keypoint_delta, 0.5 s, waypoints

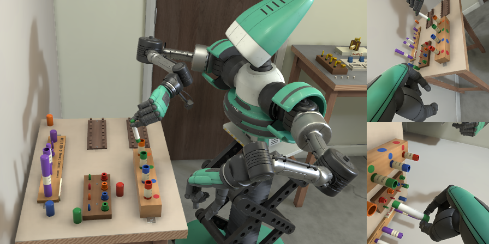R -93 654 1074, -85 49 -17, 20 0 -98, 2, tips 15 34 124, 16 59 126, 7 44 67, -10 41 60, -21 40 54. L 103 656 714, -14 98 -11, 66 1 -75, 14, tips 15 -26 125, 15 -67 126, 6 -43 74, -10 -40 66, -22 -39 59. Base. Camera 843, 5 51 86, 100 -9 0

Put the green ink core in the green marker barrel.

R550530472478446491477446500t501505499i500495499m500500500r500500500l501500500 L500500500496500503502500496t500499499i500500500m500500501r500500500l500500500 B500500500
